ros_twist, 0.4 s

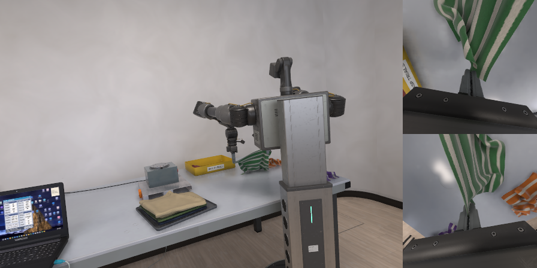R 444 25 165, 0 0 -100, 100 1 0, 2. L 452 271 122, 0 0 -100, -100 -7 0, 2. Base. Camera -1228 448 545, 99 2 -12, 1 -99 -11

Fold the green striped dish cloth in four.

right_twist: {linear: {x: -0.104, y: 0.000, z: -0.088}, angular: {x: 0.00, y: 0.00, z: 0.00}}
right_gripper: {position: 0.000}
left_twist: {linear: {x: -0.095, y: 0.000, z: -0.070}, angular: {x: 0.00, y: 0.00, z: 0.00}}
left_gripper: {position: 0.000}
cmd_vel: {linear: {x: 0.000, y: 0.000}, angular: {z: 0.000}}
